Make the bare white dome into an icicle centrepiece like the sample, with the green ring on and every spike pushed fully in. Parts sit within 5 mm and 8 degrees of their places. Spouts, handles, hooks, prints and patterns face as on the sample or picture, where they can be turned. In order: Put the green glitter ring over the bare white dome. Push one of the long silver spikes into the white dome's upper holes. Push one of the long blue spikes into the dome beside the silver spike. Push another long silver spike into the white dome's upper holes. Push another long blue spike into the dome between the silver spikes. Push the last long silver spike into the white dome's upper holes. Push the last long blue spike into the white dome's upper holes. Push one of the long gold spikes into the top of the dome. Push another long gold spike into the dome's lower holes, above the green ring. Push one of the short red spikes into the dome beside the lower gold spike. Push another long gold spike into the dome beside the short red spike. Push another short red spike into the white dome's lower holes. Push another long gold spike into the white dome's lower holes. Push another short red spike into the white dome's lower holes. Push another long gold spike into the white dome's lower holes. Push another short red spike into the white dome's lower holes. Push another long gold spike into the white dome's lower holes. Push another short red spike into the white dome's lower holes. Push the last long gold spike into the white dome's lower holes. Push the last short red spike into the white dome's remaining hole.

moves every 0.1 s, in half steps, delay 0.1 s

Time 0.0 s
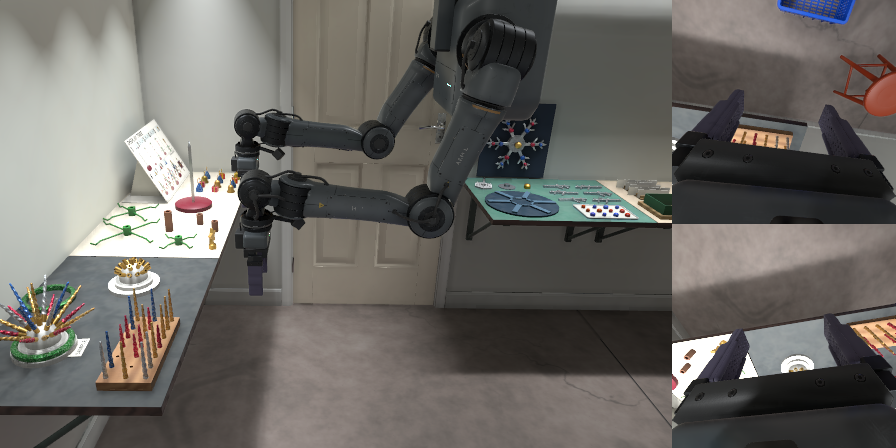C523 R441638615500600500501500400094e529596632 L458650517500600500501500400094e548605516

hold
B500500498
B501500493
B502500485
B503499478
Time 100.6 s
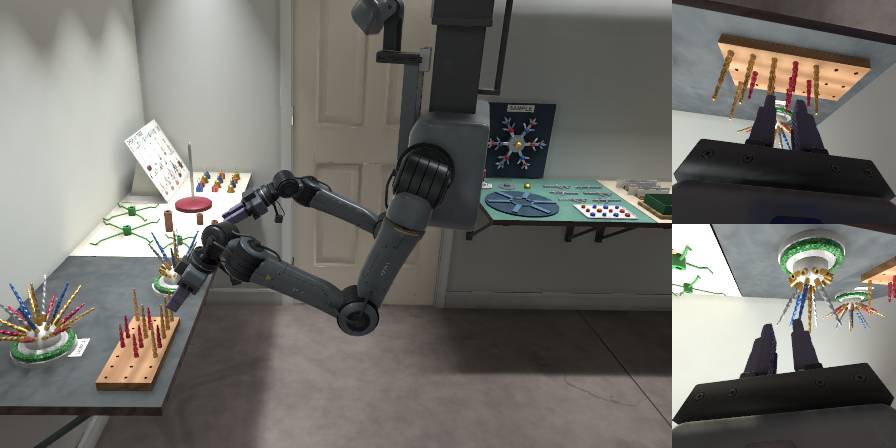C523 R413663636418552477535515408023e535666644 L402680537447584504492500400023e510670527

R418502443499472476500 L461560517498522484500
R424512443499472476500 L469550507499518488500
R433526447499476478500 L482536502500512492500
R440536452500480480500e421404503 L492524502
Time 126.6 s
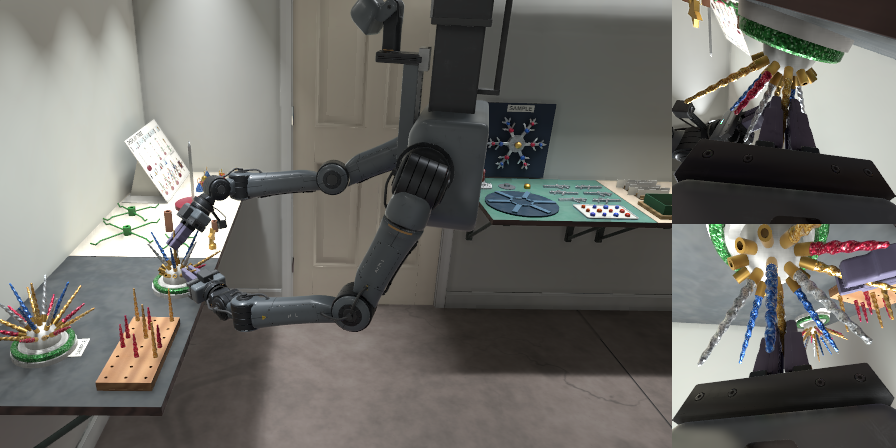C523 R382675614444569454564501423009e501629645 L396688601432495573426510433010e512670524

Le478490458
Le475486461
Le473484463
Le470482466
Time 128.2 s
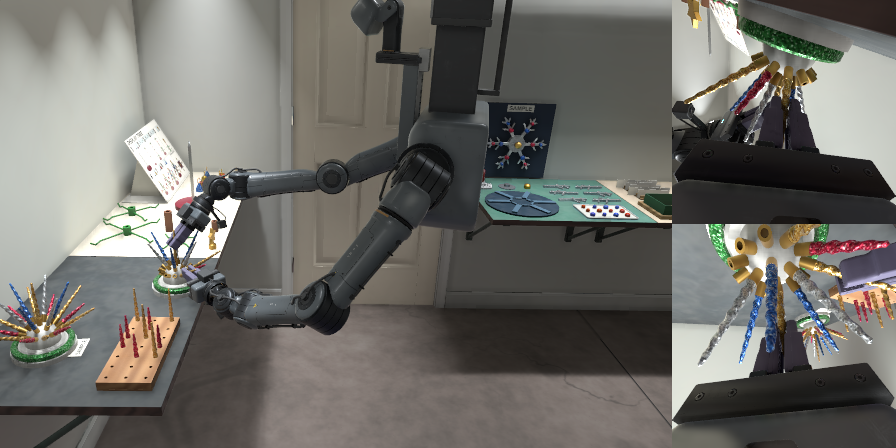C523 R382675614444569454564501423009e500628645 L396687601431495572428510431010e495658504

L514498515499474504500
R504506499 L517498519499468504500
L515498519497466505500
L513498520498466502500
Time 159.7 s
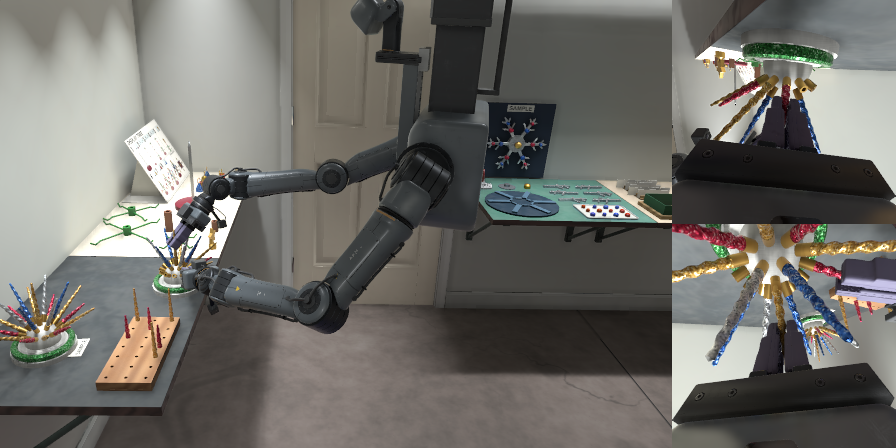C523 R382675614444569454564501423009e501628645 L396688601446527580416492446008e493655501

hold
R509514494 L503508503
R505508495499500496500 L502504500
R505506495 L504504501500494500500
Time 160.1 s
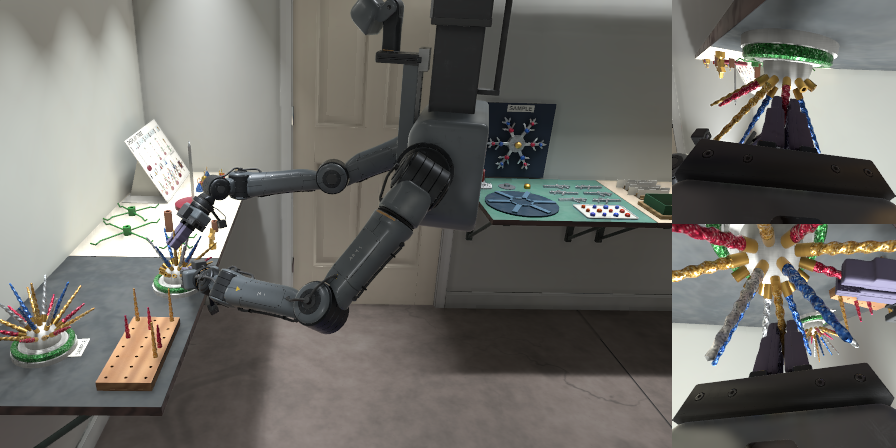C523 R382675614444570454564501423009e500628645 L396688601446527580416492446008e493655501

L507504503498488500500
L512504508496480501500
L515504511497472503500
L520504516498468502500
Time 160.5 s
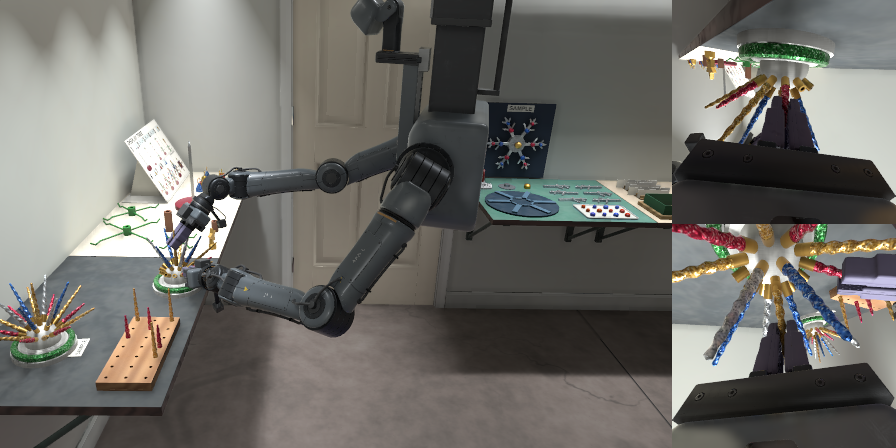C523 R382675614445570455564501423009e500627645 L397688602434527570425490434008e498660502

L520504518498468502500
L517504521498466502500
L515504523498466502500
L513504524500466500500
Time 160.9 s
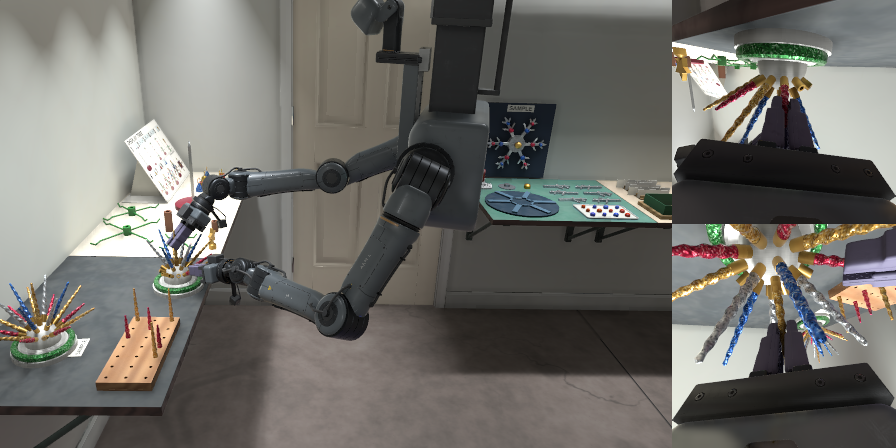C523 R383675614445570454564501423009e500627645 L400688605418527551445488417008e506666511

L512504524500466500500
L510504525500466500500
L510504526500466500500
L508504525500468500500e501498586
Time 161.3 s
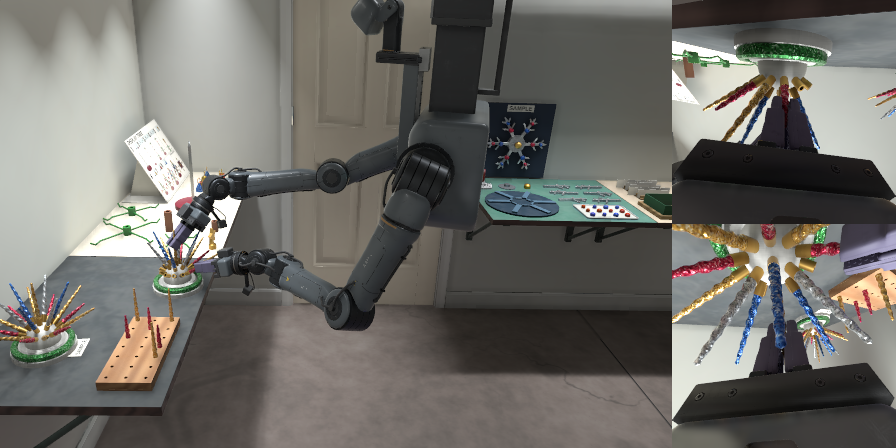C523 R382675614445570454564501423009e500627645 L402688609408527528468488406008e510670527

L506504525500470500500
L504504520500478500500
L503504514500488500500
R507510496 L500508502504500499500
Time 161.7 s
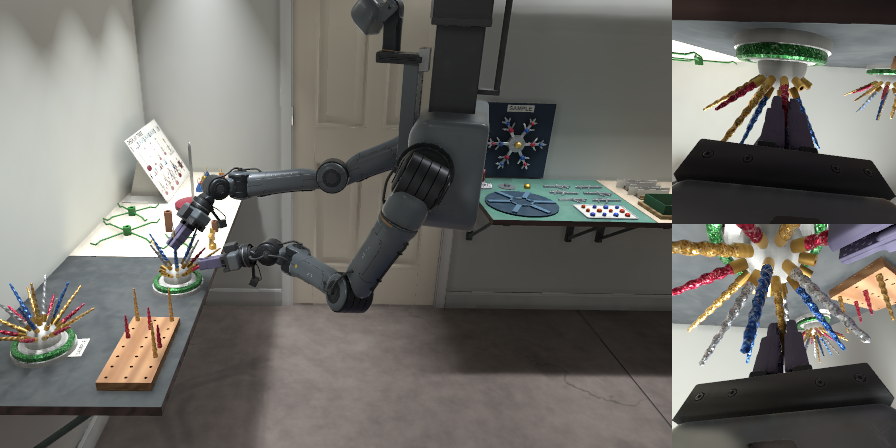C523 R382675614445570455564501423009e500627645 L403688613404527512485488402008e510668541

R509516496 L499508496507510496500
L499510496505510497500
L500508498502504498515
R505512497 L500506500500502498500
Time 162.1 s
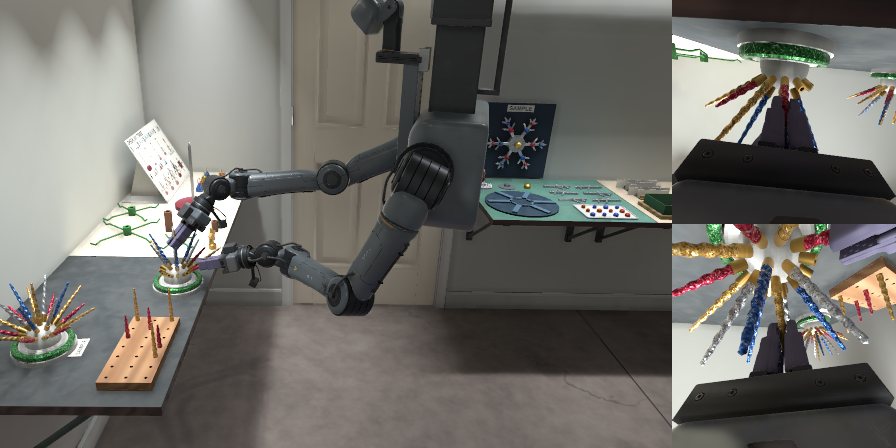C523 R383675614444569454564501423009e501629645 L403688613405527517480492402008e511669537

R503506495 L502504502
hold
hold
hold
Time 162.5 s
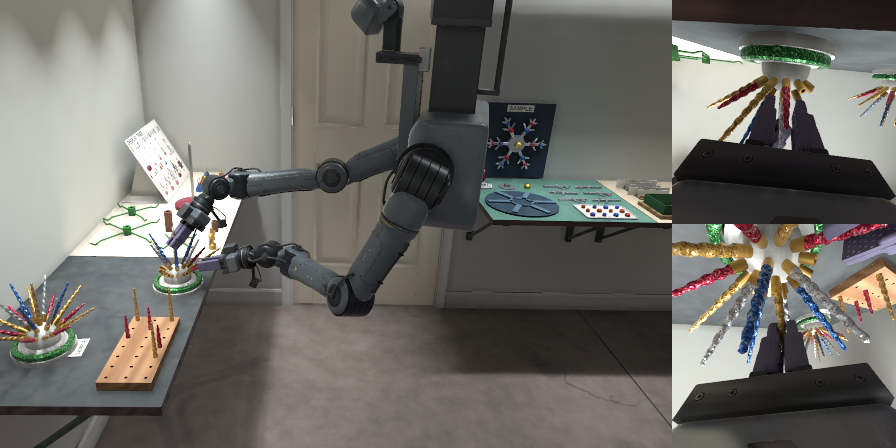C523 R382675614445570455564501423009e500627645 L403689613405527518479492403023e511669537

hold
L502500498
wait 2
L518498496
L531492491502502498500
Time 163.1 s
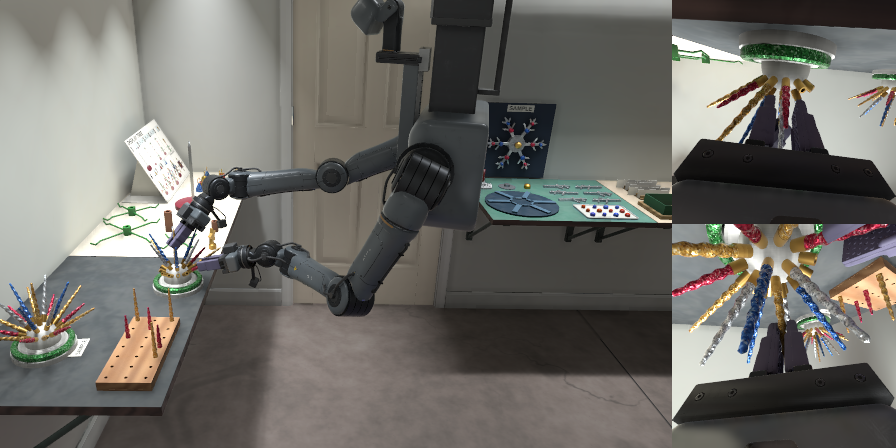C523 R382675614445570455564501423009e500627645 L404688613406527518479492403023e511669536

L536486480502512491500
L532480468504520489500
L512472454506528490500
L494468446510532490500
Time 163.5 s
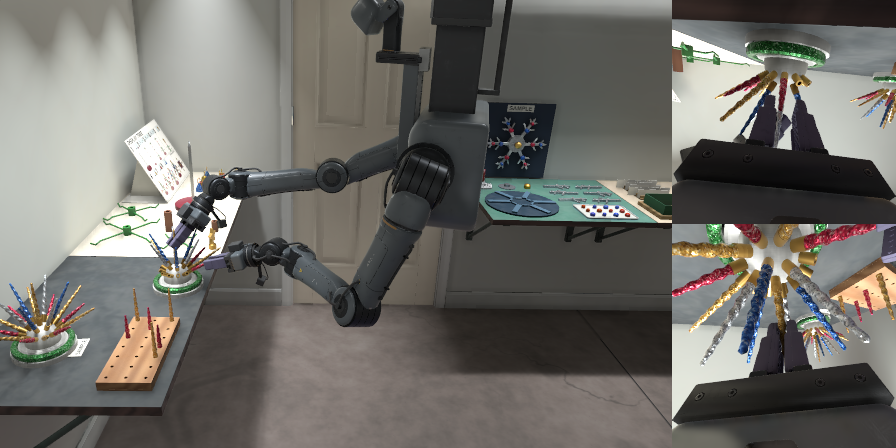C523 R382675614445570455564501423009e500627645 L410685608410532529468496405023e515671521

L477466431510532488500
L468466421507530486500e476468401
L460470415502526483500
L456476413496520480500
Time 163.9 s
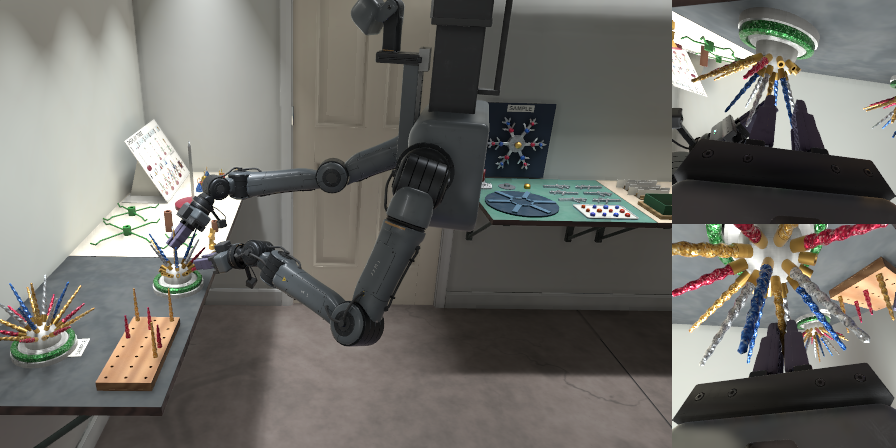C523 R382675614445570455564501423009e500627645 L405677593422538549448505414023e510665500

L452484412490512475500
L450490413486506472500
L452498421481502471500
L454508432479500470500
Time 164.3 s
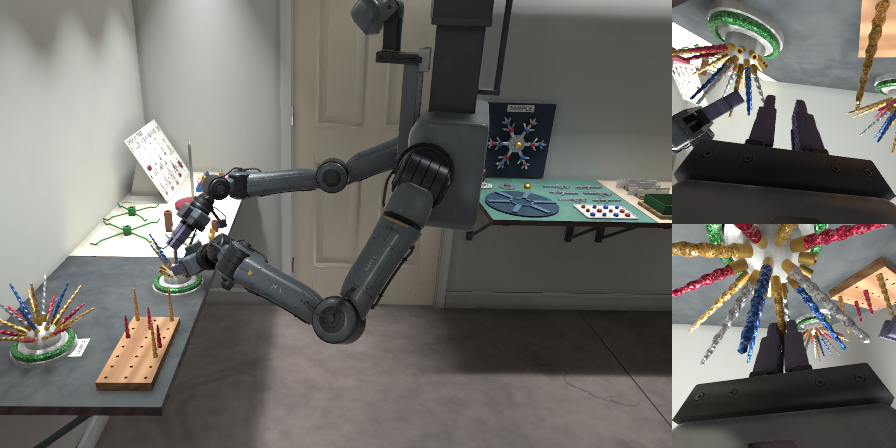C523 R382675614445570455564501423009e500627645 L394674574434555551443508418023e497656495

L459516444477496470500
L460522451475494471500
L461530462475494473500
L459536470475494473500
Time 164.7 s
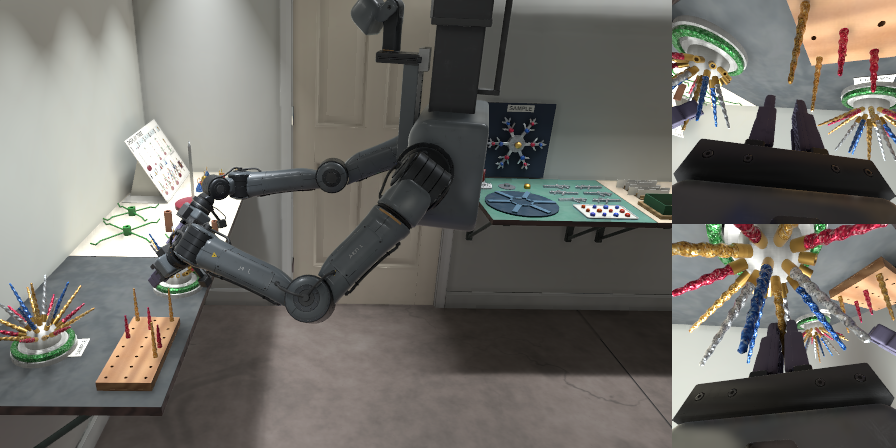C523 R382675614445570455564501423009e500627645 L384678563447576538447505415023e482644502

L458548479478494474500
L459554489481496478500
L469556497486498483500
L476550503492498490500
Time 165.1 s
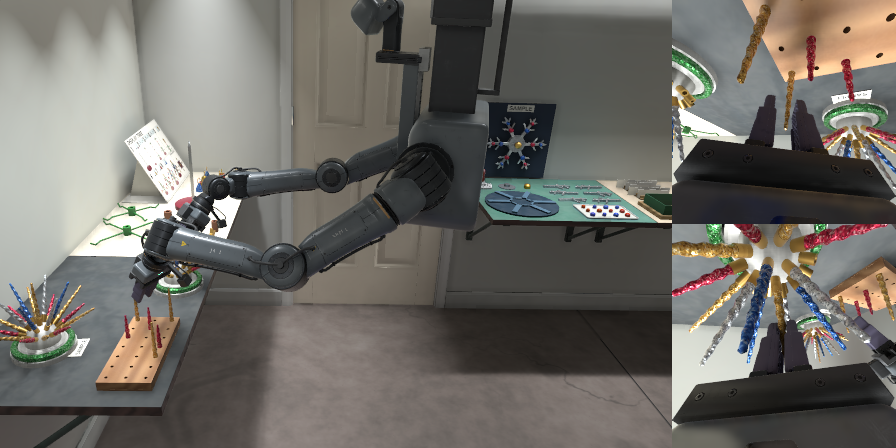C523 R382675614445570455564501423009e500627645 L374688559461589523450501413023e470632515

L483540506
L489526505
L496514501
hold
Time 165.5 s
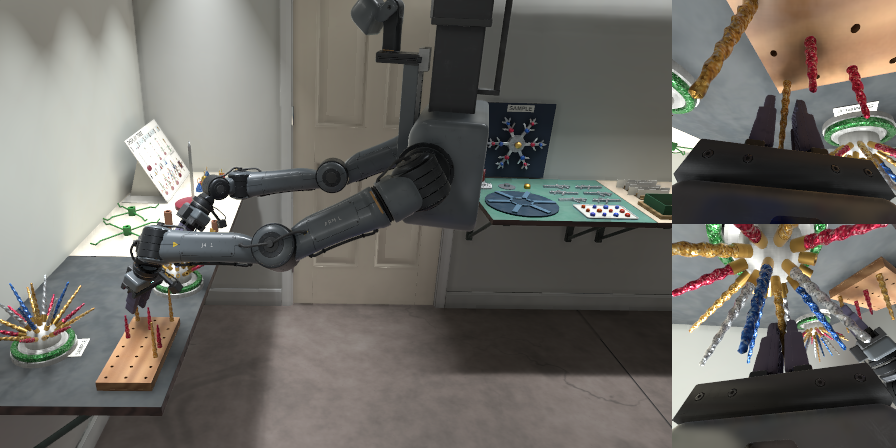C523 R382675614445570455564501423009e500627645 L371695561463591521451500413023e468629520

hold
hold
L502500498500500500477
hold
hold
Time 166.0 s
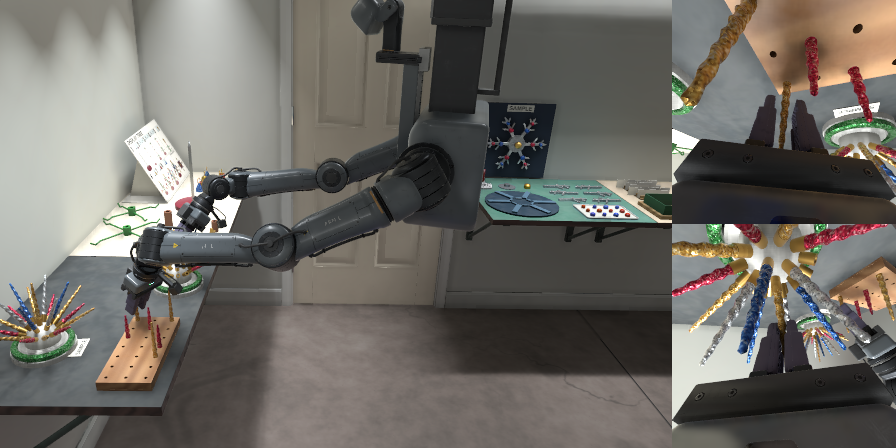C523 R382675614445570455564501423009e500627645 L371695561463591521451500413023e468629520

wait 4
L502502500
hold
hold
L502486498
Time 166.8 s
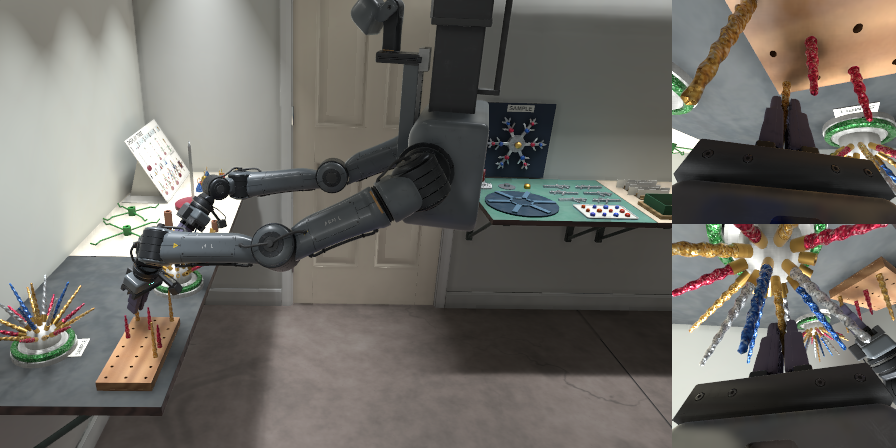C523 R382675614445570455564501423009e500627645 L371695561463591521451500413010e468629520

L500468502500500502500
L501456514501498512500
L505454534501498524500
L520468551503498530500
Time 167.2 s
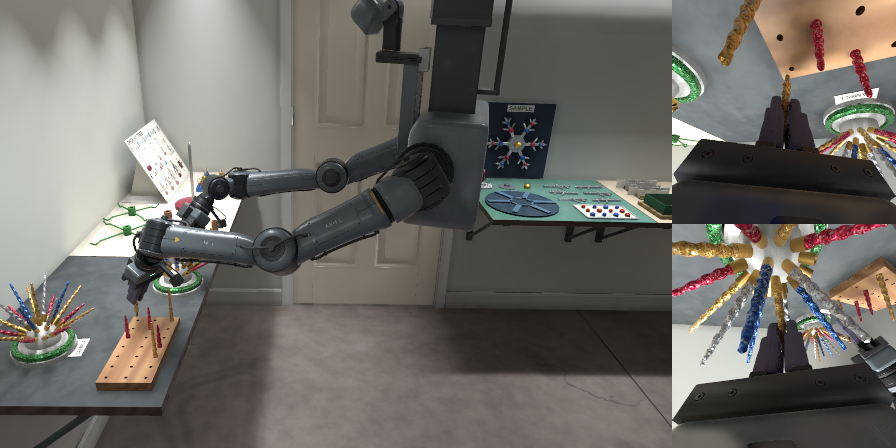C523 R382675614445570455564501423009e500627645 L371686564455587521452496412010e471634515

L531484567505498534500
L543496574508500535500
L552502577512502536500
L555504570516506533500
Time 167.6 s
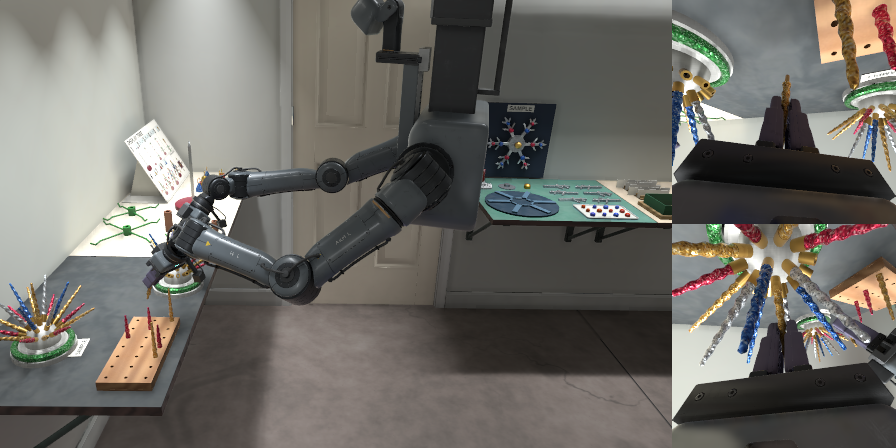C523 R382675614445570455564501423009e500627645 L380684580434571525454489412010e482647508

L555504564517510531500e539526456
L553504556519514531500
L552504548521514528500
L549504538522516526500
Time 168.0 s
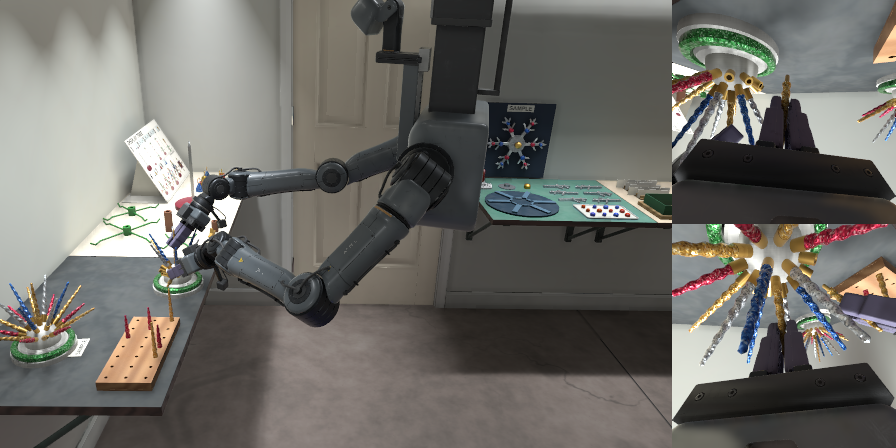C523 R382675614445570455564501423009e500627645 L392685593424550541449491415010e490652500

L544500531522518526500
L540498522522518524500
L537498518521518522500
L529496512521518522500
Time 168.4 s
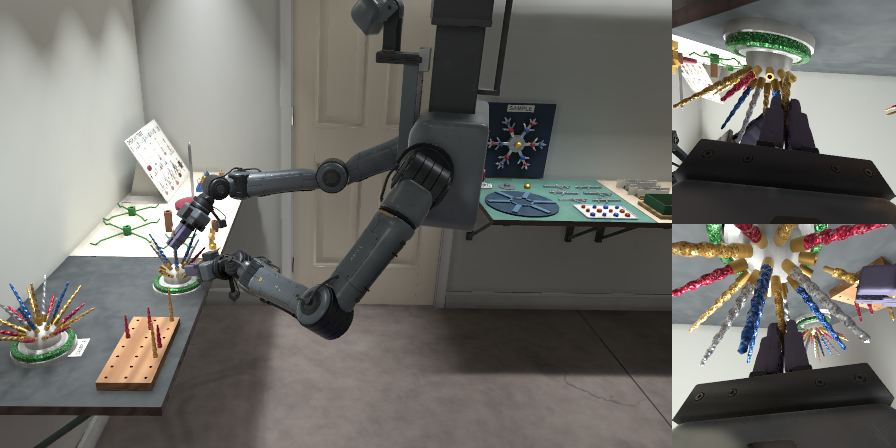C523 R382675614445570455564501423009e500627645 L401684599423528558439495421010e497656495

L522496505521518520500
L511496502516514515500
L502500502508508510500
hold
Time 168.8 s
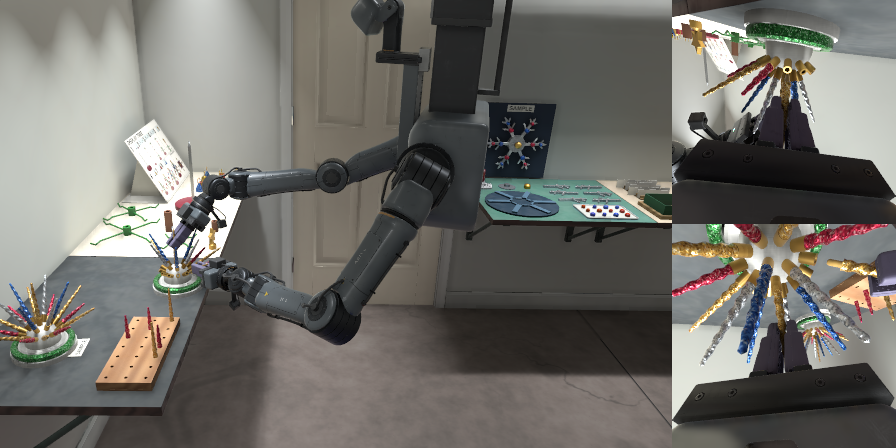C523 R382675614445570455564501423009e500627645 L403684600427512568431496427010e499657494

hold
hold
R503504497 L495508503
L491512506
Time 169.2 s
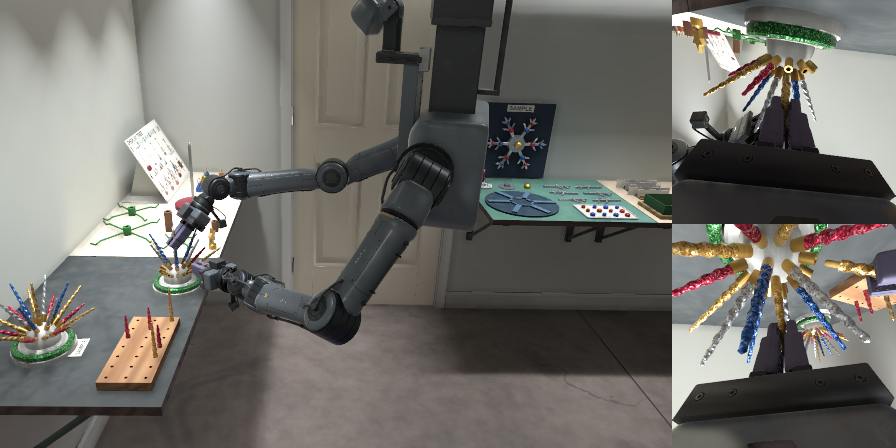C523 R382675614445570455564501423009e500627645 L403684600428512568431496427010e499657495

L492512508
R505506497 L493510508
R505508497 L495510505
R505510497 L497508503500500498500
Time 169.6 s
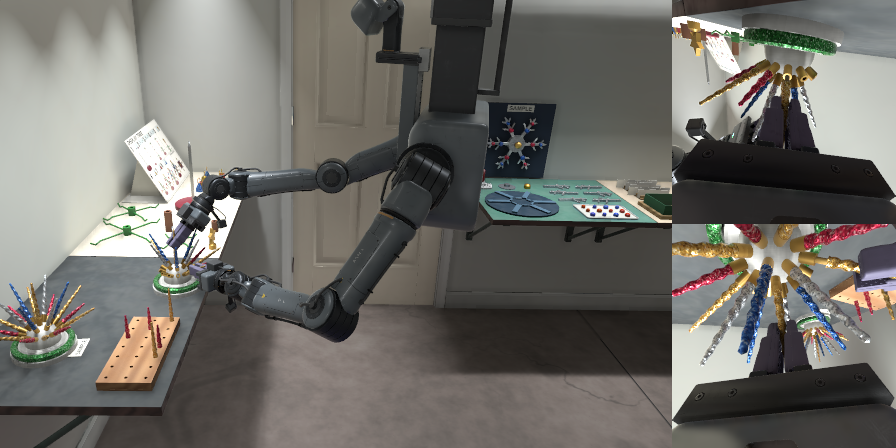C523 R382675614445570454564501423009e500628645 L401686602428511568431496427010e498658498

R508516498 L493512508
R510520498 L490518512
R511520495499498496500 L492516512498500498500
L497512507
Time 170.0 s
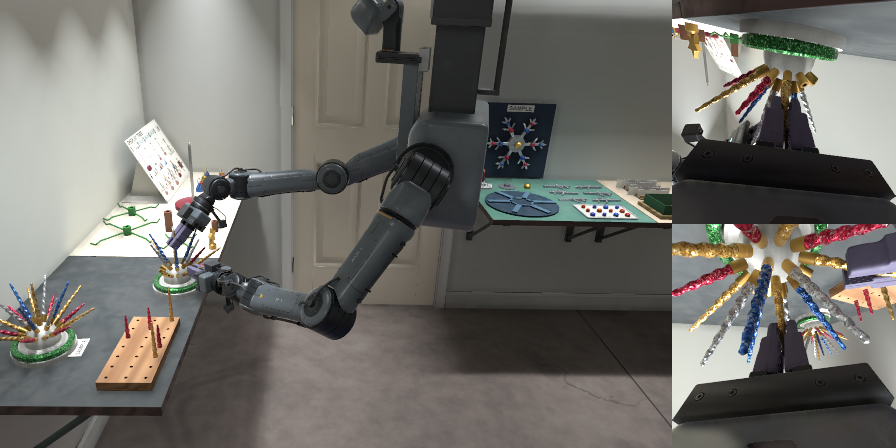C523 R382675614444569454564501423009e500628645 L399688604428512568431496427010e497658501

L499512504
hold
hold
Le488492503
R513520495 Le480484500
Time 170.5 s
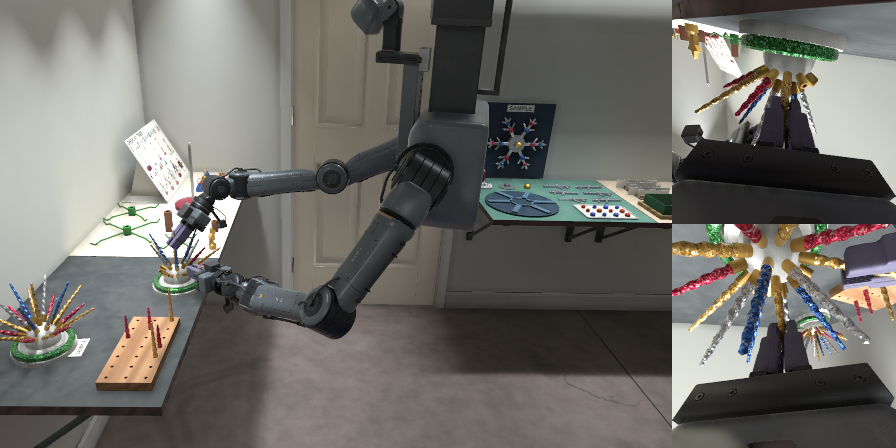C523 R382675614444569454564501423009e500628645 L399688604428511568431496428010e496658501

Le477482499
R511520495 L499510504
R507512496 L500506502e488490501
R505506497499500496500 L500504500500498498500e492494500
